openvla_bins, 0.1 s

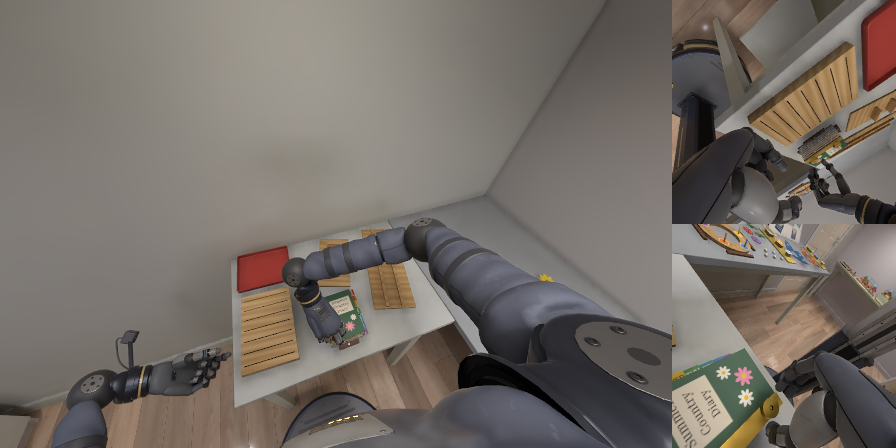R -15 301 647, 1 68 74, 65 55 -52, 36, tips 15 22 124, 24 72 126, 6 72 126, -10 40 66, -22 39 60. L -284 319 550, 93 -35 9, -16 -62 -76, 19, tips 15 -23 124, 15 -71 125, 7 -43 74, -10 -40 66, -21 -39 59. Base. Camera 772, 0 -68 -74

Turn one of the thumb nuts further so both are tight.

128 131 131 128 128 128 95 128 128 128 128 128 128 128 128 128 128 128 128 128 128 128 128 128 128 128 128 128 50 128 128 128 128 128 128 128 128 128 128 128 128 128 128 128 128 128 128
